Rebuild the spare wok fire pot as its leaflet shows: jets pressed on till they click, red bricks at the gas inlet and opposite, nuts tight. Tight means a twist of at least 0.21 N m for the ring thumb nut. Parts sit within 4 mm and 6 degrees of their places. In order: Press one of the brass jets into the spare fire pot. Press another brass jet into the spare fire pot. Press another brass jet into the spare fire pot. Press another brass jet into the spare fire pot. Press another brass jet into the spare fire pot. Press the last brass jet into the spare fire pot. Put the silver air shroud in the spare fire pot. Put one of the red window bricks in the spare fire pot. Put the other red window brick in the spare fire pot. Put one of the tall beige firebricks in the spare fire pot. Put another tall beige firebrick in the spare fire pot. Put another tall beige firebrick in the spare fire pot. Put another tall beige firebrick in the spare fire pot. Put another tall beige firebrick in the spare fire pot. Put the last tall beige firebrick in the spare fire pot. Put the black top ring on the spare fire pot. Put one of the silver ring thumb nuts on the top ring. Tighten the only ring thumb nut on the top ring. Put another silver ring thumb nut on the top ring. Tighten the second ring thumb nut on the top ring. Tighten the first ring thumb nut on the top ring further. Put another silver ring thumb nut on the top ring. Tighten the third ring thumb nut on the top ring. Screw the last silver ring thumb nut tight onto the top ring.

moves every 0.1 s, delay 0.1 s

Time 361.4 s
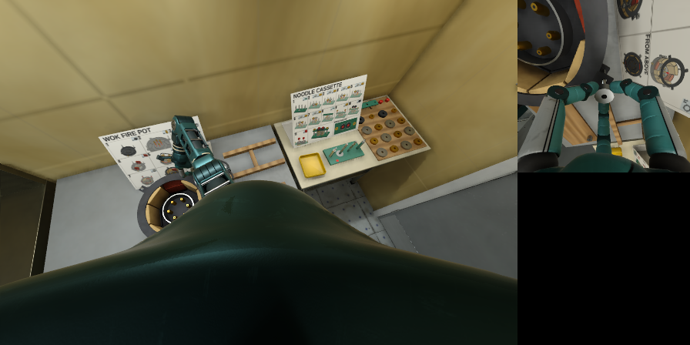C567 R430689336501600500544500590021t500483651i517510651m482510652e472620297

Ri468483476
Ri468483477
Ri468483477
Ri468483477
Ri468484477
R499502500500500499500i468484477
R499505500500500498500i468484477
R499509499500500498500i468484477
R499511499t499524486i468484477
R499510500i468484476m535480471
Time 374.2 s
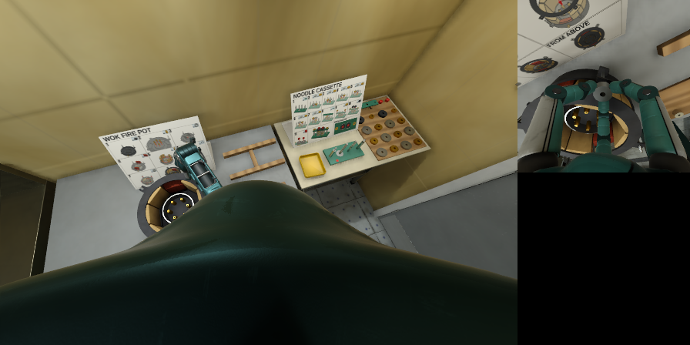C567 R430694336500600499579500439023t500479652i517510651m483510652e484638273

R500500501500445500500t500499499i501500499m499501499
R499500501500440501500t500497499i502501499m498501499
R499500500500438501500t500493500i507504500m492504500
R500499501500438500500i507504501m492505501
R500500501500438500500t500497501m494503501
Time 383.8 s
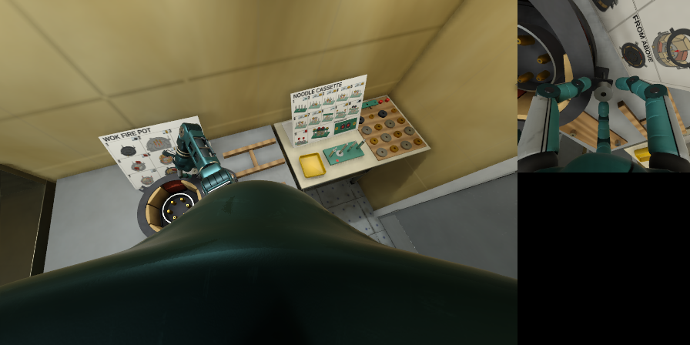C567 R430694336500600500565500576043t500469653i526515652m475515652e476626292

R500498500499490500500t500512500i490494500m510494500
R500500500500522499500t500512500i489493500m511494500
R501500500501545499500t500507500i494497500m505497500
R501500500501558500500t500509495i489494493m512493493
R501501500500562501500t500520488i476486483m525486482
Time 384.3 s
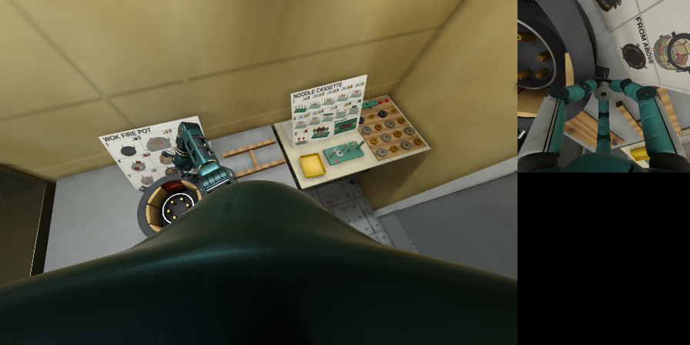C567 R430694336501600500570499571025t500479654i518510654m482511654e476625293

R501501501500563501500t500529481i465480471m534480472
R500499501501562500500i466480473m532481474
R501499501501561500500
R501499501501557500500t500526484
R501498501502547501500
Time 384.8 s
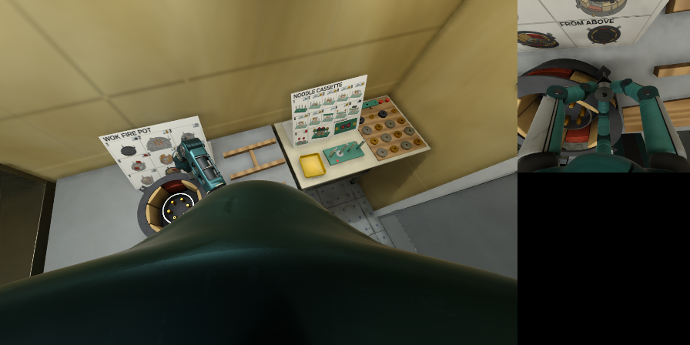C567 R430695336500600498592499461021t500481651i517510652m484509651e484637277

R501498501502527501500
hold
Rt500523486i469482477m529483478
Rt500526484i466480473m532482474
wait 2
R501498501500492500500t500516492i478487486m521488487
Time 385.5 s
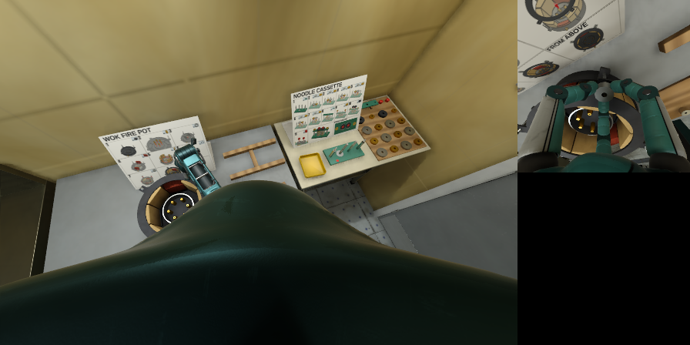C567 R430695336499600499574500433021t500481651i517510652m484509651e484638272

R501498501500482500500t500503499i496497499m504498499
R502499500500467500500t500499500i501500500m499500500
R502499500501453500500t500499500m499500500
R501500501500443500500t500499499i501501499m499501499
R500500502500439500500t500499499i502501499m499501499
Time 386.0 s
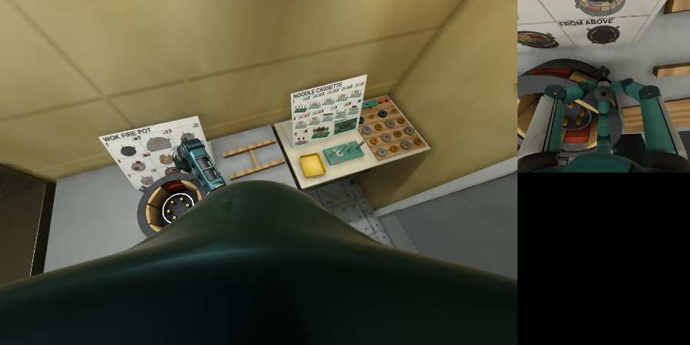C567 R430694336501600499595499470026t500478652i519511652m482510652e484637276

R500499501500438501500t500494500i507504500m493504500
R500499500499439501500t500492501
R499499500499439500500
R499499500499441500500t500500501i499500501m500500501
R499499500499464500500t500509500i493496500m506496500
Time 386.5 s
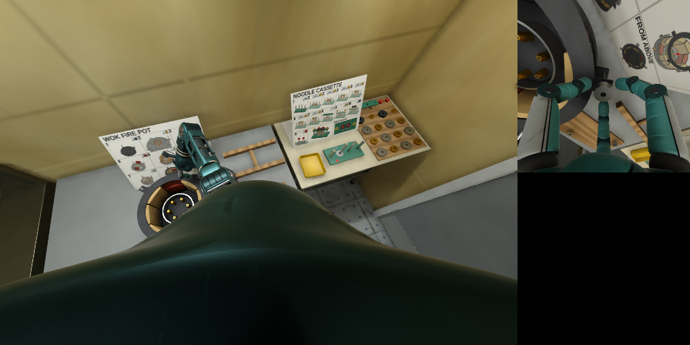C567 R430694336501600500562499578042t500470652i525515652m476514652e476625292

R500499500499496500500t500512500i490494500m510494500
R501500500500528499500t500513500i489494500m510494500
R501500500501549500500t500503499i497498499m503498499
R501500500501559500500t500513492i486492491m515491490
R501501500500562500500t500524485i473484479m528484479
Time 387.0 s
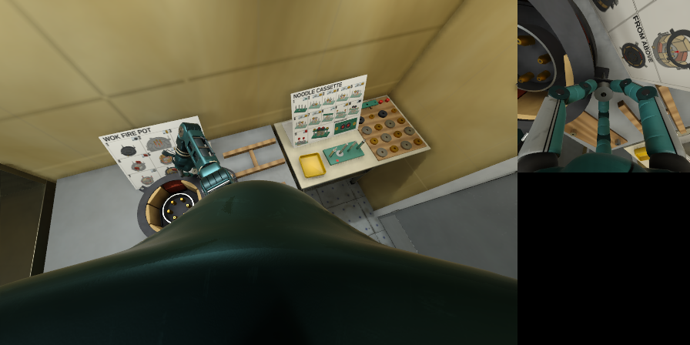C567 R430694336501600500580499560025t500479653i518510653m482510653e476625292

R501500500500563500500t500529481i466480472m533481473
R501499500501563501500t500528483i468481474m532481474
R501498499501560501500i468482475
R501498499501557501500
R500498499501539501500t500514493i483490490m518489489
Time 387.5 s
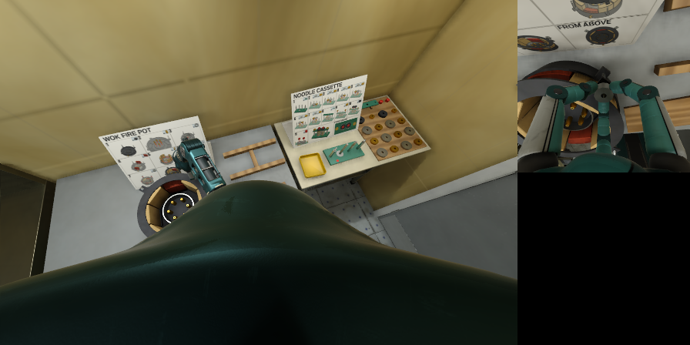C567 R430695336500600498590499457021t500481651i516509651m483510651e484637276

R500498499502511500500t500501500i499500500m501500500
R501498499501482500500t500499500i501500500m499500500
R501499500500460500500t500499500i501500500m499501500
R501500500500447500500t500499499i501500499m499501500
R500500501500442500500t500499499i502501500m498501500
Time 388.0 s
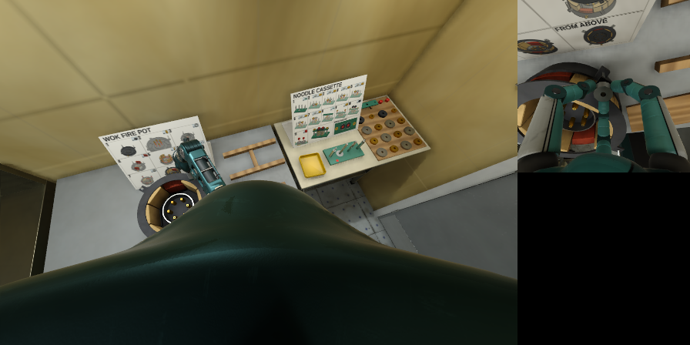C567 R430694336500600499596499471027t500478652i518511652m481511652e484637275

R500499501500439500500t500494500i506504500m494503500
R499499501500438501500t500492500i507504500
R499500501499438501500t500493501i505503501m495503501
R500500501499439500500t500498501
R500498500499451500500t500504501i497498501m504498501
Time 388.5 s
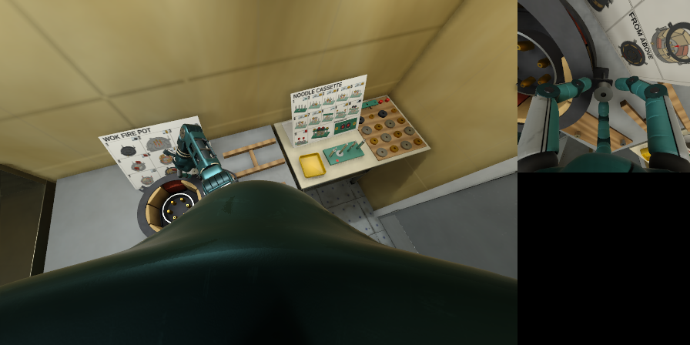C567 R430695336500600500570500571043t500469652i525515652m475514652e477627291

R499498499499480500500t500511500i491495500m509495500
R500499500500513500500t500513500i489494500m511493500
R501500500501540500500t500513500i489494500
R501500500501555500500t500500499i495497500m501500499
R501501500500561500500t500510494i489493493m514492492
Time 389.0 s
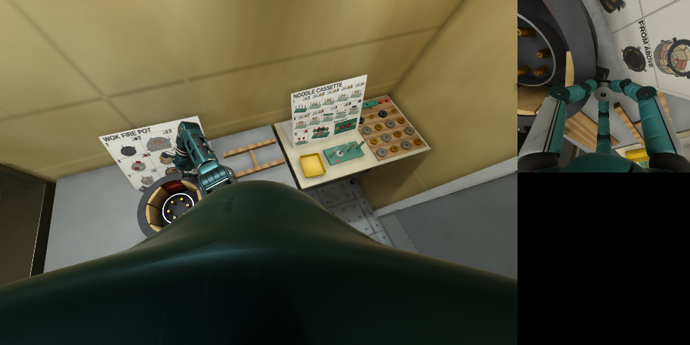C567 R430694336500600500566500575025t500479654i517510654m482511654e475624294

R501502500499562500500t500521488i475486483m528484482
R501501499500563500500t500531482i466480471m537479471
R501500499501562500500t500530482i465480471m538478470
R501500498501559501500
R501499498501551501500t500523488i473484481m530482479
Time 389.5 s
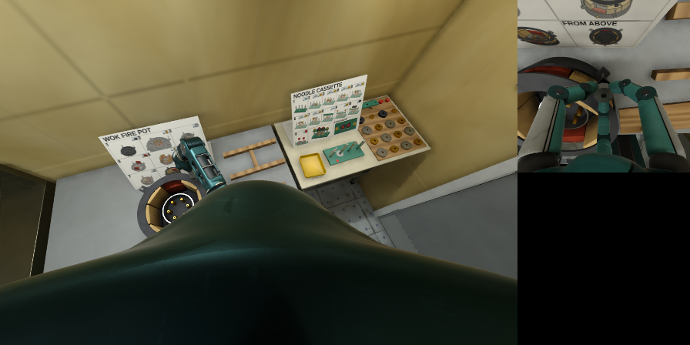C567 R431695336501600499594499466021t500481652i516509652m483510653e483636277

R500499499501525501500t500508497i490494495m511493495
R500499499501496500500t500499500i501500500m499500500
R500500499501469499500t500499500
R500500499500453499500t500499500i501501500m499501500
R500500499500444500500t500499499i501501499m498501499
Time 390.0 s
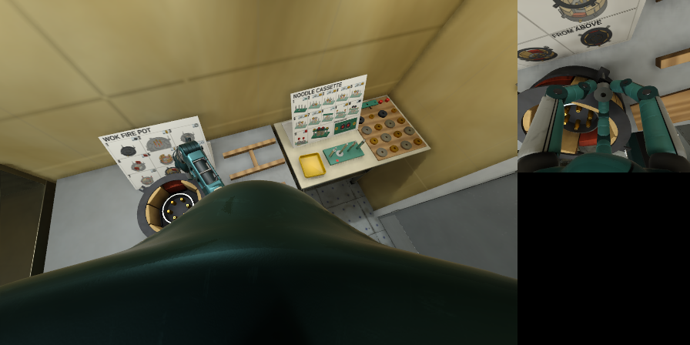C567 R430694336501600500592499462026t500478653i518510653m481511653e484638274

R501500500500440501500t500496499i505503499m495503499
R500500501500438501500t500491499i508505499m493504499
R499499502500438500500t500492500i508505500
R499499502500439500500t500497500i504502500m497502500
R499499501499441500500i500500501m501499501
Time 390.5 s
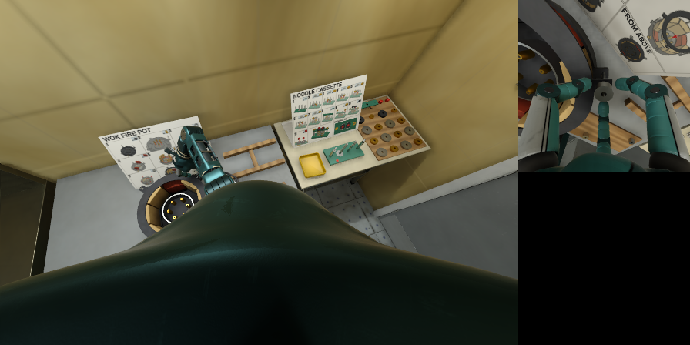C567 R430695336501600501577499563044t500469652i526515652m475515652e478629289

R500499500499464500500t500507501i493496501m507496501
R500499500499496500500t500511500i490494500m510494500
R501500500500528499500t500511501i489494500m511493500
R501500500500549499500t500511500i490494500m506497500
R501500499500559500500t500503499i497498499m505497498
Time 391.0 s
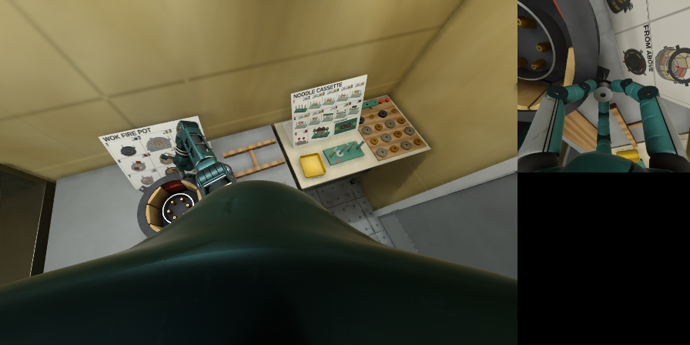C567 R430694336501600500566499575025t500479654i518510653m482510654e474622295

R501501499500562500500t500514492i482490489m520489488
R501501499501563500500t500525485i470483477m532482477
R500500499501562500500t500530481i465480471m536479471
R500500499501560501500t500530481
R500499500501557501500
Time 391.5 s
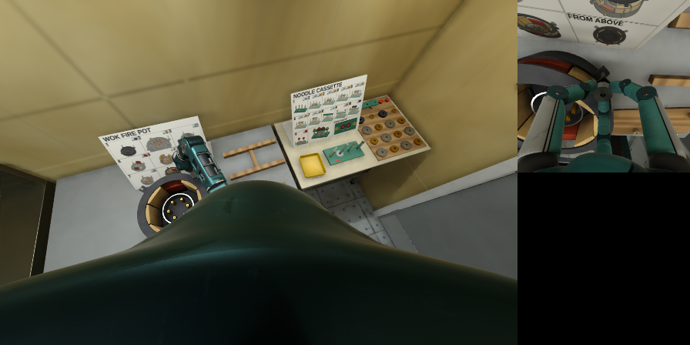C567 R431695336501600498597499476021t500480652i516509652m484509652e483636278

R499499500502543501500
R499499501502522500500t500530482i467480473
hold
hold
hold
